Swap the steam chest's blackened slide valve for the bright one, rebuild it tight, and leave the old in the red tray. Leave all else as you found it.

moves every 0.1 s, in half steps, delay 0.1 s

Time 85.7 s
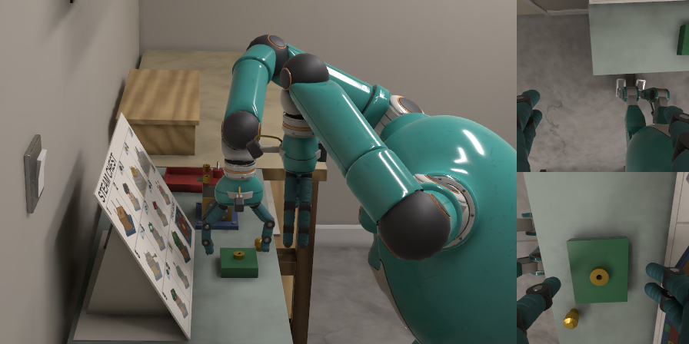C522 R497683622500600500400500493090t500446646i512553647m488553647e509609693 L521642562500600500503500600126t500575645i512426647m488426647e556618506

R495474543498454499500i500488500m500488500e505494546
R494466558499436497500t500506500i500488500m500488500
R494456570501422498500t500504500i500488500m500488500
R492450578500414500500t500504500i500488500m500488500
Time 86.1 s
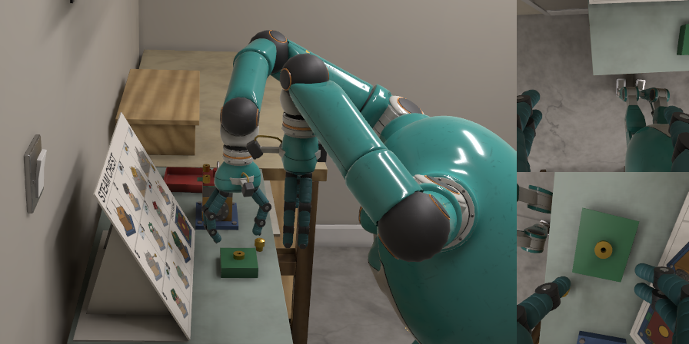C522 R496678631500600500408500460066t500457646i512540647m488540647e510608703 L521642562500600500503500600126t500575645i512426647m488426647e556618506

R491450584500408500500t500509500i500488500m500488500e518502580
R491450584501406498500t500511500i500488500m500488500e523498574
R490450581501406498500t500512500i500495500m500495500
R490452581501406498500t500512500i500495500m500495500
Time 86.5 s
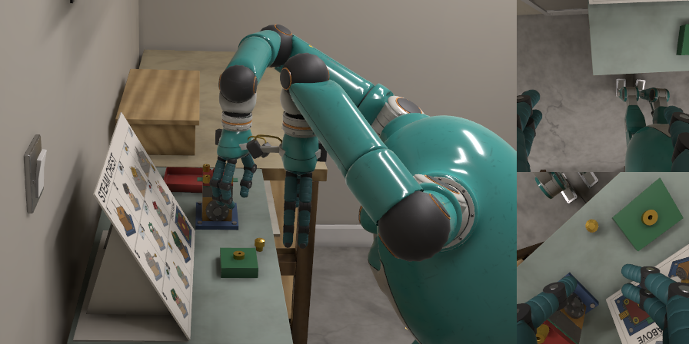C522 R495666648500600500454500411043t500465646i512526647m488526647e514608721 L521642562500600500503500600126t500575645i512426647m488426647e556618506

R492460582501408498500t500504499i500496499m500496499
R492470582500408500500t500503500i500498500m500498500e528514561
R492480582500408500500t500504499i500498500m500498500e530514557
R492488582501408498500t500509498i500495499m500495499e529518555
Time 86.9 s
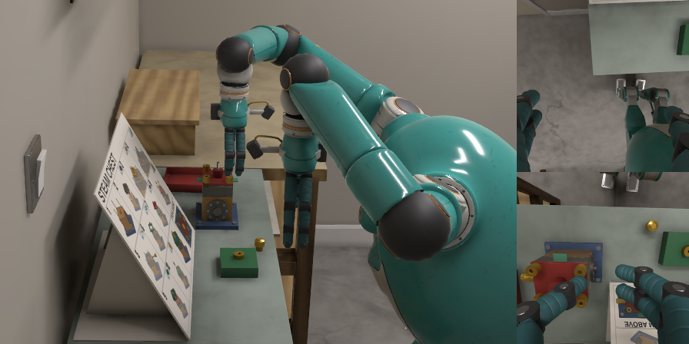C522 R493658667500600499522499403029t500474645i512521646m488521646e520611736 L521642562500600500503500600126t500575645i512426647m488426647e556618506

R490504577501414498500t500502500i500499500m500499500
R492518566500424500500i500501500m500501500
R497526548500444500500
R497528530500464500500
